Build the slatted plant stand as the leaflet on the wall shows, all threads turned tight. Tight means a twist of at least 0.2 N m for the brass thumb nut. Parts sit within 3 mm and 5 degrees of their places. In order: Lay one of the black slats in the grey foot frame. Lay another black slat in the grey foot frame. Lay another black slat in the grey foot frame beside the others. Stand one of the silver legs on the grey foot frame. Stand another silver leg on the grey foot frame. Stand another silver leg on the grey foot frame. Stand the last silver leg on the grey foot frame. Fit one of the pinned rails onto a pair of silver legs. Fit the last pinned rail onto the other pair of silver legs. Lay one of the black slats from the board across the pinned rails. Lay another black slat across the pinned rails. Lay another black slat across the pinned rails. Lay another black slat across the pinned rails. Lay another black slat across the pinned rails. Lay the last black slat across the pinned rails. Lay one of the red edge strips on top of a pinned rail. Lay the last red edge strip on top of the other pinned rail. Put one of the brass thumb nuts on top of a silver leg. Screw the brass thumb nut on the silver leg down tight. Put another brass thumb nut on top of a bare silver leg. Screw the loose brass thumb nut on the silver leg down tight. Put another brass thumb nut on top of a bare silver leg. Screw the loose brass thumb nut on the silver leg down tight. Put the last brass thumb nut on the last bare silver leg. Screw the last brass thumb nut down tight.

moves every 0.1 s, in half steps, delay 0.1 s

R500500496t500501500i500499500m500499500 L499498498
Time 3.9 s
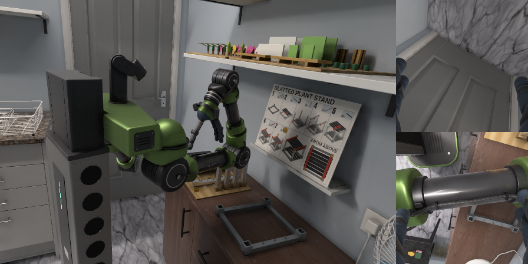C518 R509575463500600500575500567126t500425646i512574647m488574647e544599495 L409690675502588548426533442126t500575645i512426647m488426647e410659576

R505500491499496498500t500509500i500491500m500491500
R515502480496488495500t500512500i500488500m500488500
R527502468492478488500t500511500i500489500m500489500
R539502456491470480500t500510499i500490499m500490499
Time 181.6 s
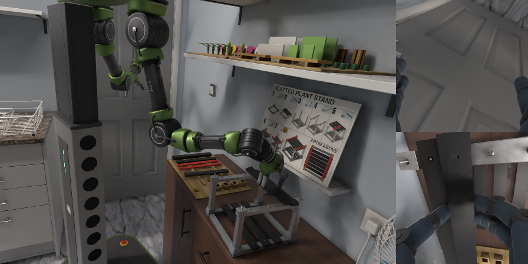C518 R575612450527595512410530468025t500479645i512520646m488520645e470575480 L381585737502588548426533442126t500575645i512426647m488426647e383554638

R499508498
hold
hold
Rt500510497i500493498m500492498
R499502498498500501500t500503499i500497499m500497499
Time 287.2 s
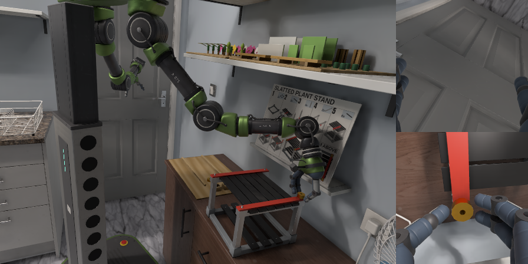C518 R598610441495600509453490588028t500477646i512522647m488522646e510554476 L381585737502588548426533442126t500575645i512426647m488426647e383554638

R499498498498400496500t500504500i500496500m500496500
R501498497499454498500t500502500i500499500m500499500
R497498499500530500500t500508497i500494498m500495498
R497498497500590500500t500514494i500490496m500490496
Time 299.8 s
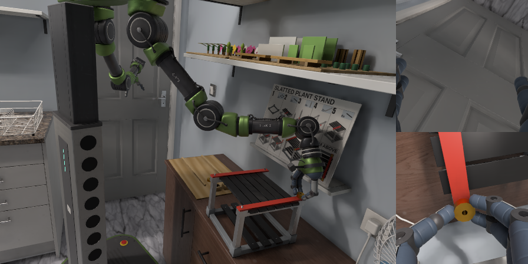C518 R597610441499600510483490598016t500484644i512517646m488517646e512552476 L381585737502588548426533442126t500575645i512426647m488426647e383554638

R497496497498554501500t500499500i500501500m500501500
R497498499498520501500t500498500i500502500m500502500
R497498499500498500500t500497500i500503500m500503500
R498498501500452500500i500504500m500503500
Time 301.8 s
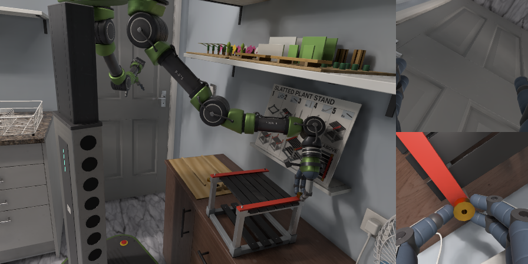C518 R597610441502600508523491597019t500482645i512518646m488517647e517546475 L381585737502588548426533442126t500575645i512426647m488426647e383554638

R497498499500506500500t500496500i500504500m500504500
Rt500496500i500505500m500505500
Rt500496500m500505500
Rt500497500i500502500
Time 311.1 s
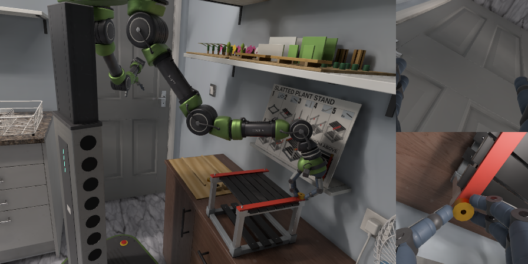C518 R598610441493600506422491562017t500482644i512516646m488516646e506557475 L381585737502588548426533442126t500575645i512426647m488426647e383554638

R497498497500644500500t500510497
R497498497498648501500m500491497
R497498497498640501500t500508497i500494498m500493498
R497498497498600501500t500503499i500498499m500498499
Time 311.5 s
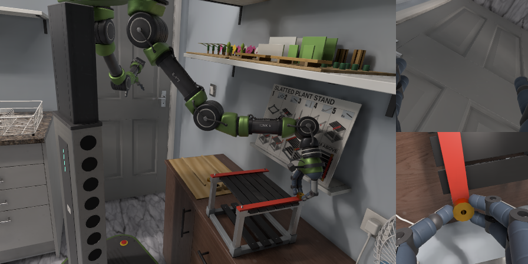C518 R597610441498600509483490598017t500483644i512516646m488516646e512552476 L381585737502588548426533442126t500575645i512426647m488426647e383554638

R497498497498554501500t500499500i500501500m500501500
R497498499498520501500t500498500i500502500m500502500
R497498499500498500500t500497500i500503500m500503500
R500498500500452500500t500497500i500504500m500503500
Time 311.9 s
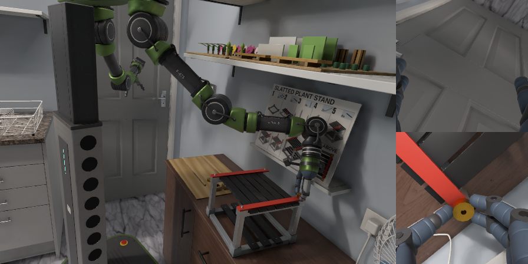C518 R597610441502600508527492596020t500481644i512518646m488518646e517546475 L381585737502588548426533442126t500575645i512426647m488426647e383554638

R500498500502404499500t500497500
R500498500500370500500i500503500m500504500
R499498498499356498500t500502501i500497500m500497500
R499498498499352498500
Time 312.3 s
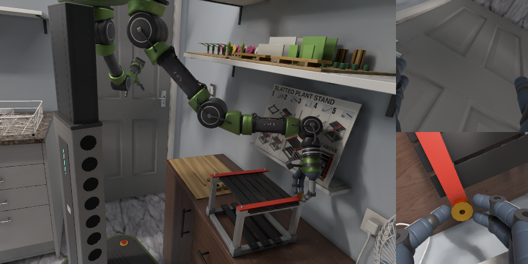C518 R598610442498600509484491598027t500478644i512521646m488521646e512552476 L381585737502588548426533442126t500575645i512426647m488426647e383554638

R499498498499360498500
R501498497498400496500t500501500i500499500m500499500
R499498498498454496500t500507497i500495498m500495498
R497498499499530498500t500515494i500489496m500489496
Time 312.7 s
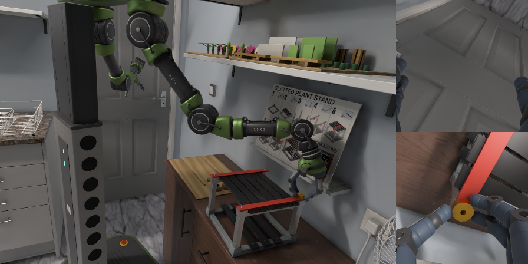C518 R598610441493600504416492554021t500480645i512518646m488518646e505558475 L381585737502588548426533442126t500575645i512426647m488426647e383554638

R495498498500590500500t500515494i500488496m500489496
R497498497500630500500t500515494m500488496
R497496497500644500500
R497496497500648500500t500514495
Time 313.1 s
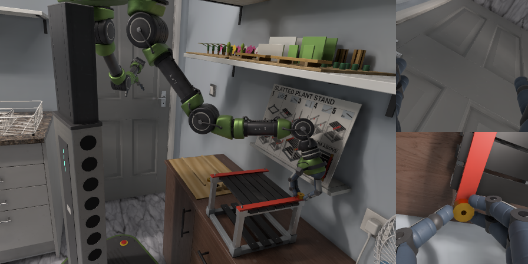C518 R597610441496600508452491587016t500483644i512516645m488516645e509554476 L381585737502588548426533442126t500575645i512426647m488426647e383554638

R495496498498640501500t500510497i500492498m500492498
R497496497498602501500t500503499i500497499m500497499
Rt500499500i500501500m500501500
R497498499498520501500t500498500i500502500m500502500
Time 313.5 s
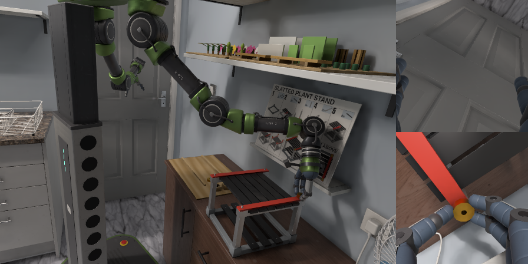C518 R597610441502600509519491598017t500482644i512517646m488516646e516548475 L381585737502588548426533442126t500575645i512426647m488426647e383554638

Rt500497500i500503500m500503500
Ri500503500m500503500
R497498499
Rt500498500i500503500m500503500
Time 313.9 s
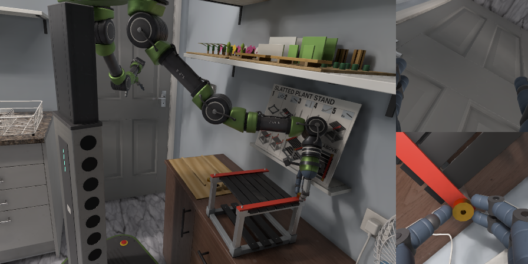C518 R597610441502600508528492596024t500479644i512520646m488520646e517546475 L381585737502588548426533442126t500575645i512426647m488426647e383554638

Rt500497500m500503500
R497498499500474500500t500497501i500503501
R499498498502426499500
R500498500502384499500m500501501
R499498498500362500500
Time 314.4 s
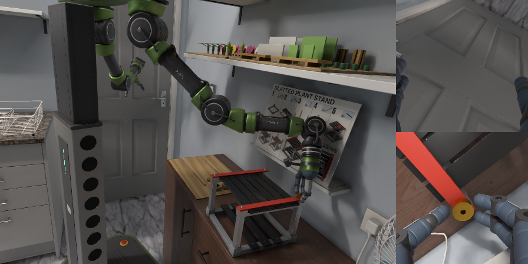C518 R597610441501600508513491599030t500476645i512523647m488523646e515548476 L381585737502588548426533442126t500575645i512426647m488426647e383554638

R499498498499354498500t500504500i500495500m500496500
R500498500499352498500m500495500
R502498499498378496500t500505500i500494500m500494500
R501498497498424496500t500501500i500499500m500499500
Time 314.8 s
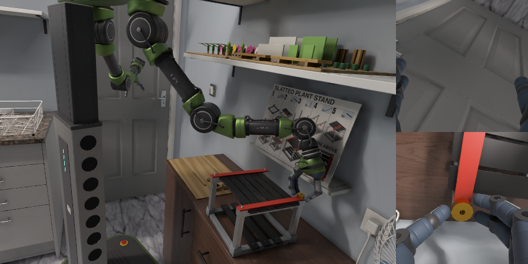C518 R597610442493600507435490575026t500478645i512521647m488521647e507556476 L381585737502588548426533442126t500575645i512426647m488426647e383554638

R498498496499492498500t500506498i500495498m500495498
R495498498500562500500t500512496i500490497m500491497
R495498498500614500500t500513496i500489497m500490497
R495498498500640500500t500513495i500490497m500490497
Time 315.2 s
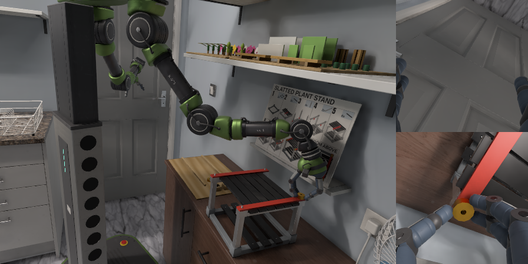C518 R597610441494600506427491568017t500482645i512516646m488517646e506557476 L381585737502588548426533442126t500575645i512426647m488426647e383554638

R497498497498646501500t500510496i500492497m500493497
R497498497498648501500
R497496497498622501500t500505499i500496499m500496499
R497496497498578501500t500500501i500499500m500500501
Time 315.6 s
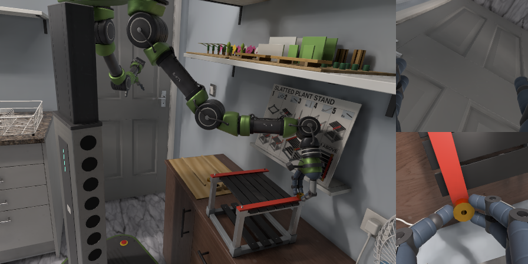C518 R597610441499600509493491599017t500482644i512516646m488516646e513551476 L381585737502588548426533442126t500575645i512426647m488426647e383554638

Rt500498500i500501500m500501500
Rt500497500i500503500m500502500
R497498499500476500500t500497500i500504500m500504500
R500498500500428500500t500497500i500504500m500504500
